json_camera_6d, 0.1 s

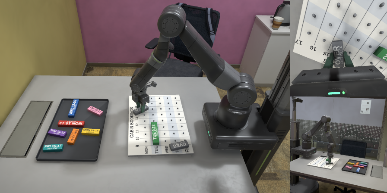R -27 70 1313, 0 77 64, 57 53 -63, 31. Base. Camera 932, 1 -77 -64
{"arm": {"position": [-0.027, 0.070, 1.313], "rotation": [0.821, -0.363, 0.440, 0.571, 0.528, -0.628], "gripper": 0.031}, "base": [0.000, 0.000, 0.000]}

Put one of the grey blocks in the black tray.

{"arm": {"position": [-0.026, 0.062, 1.306], "rotation": [0.822, -0.362, 0.439, 0.569, 0.527, -0.631], "gripper": 0.021}, "base": [0.000, 0.000, 0.000]}
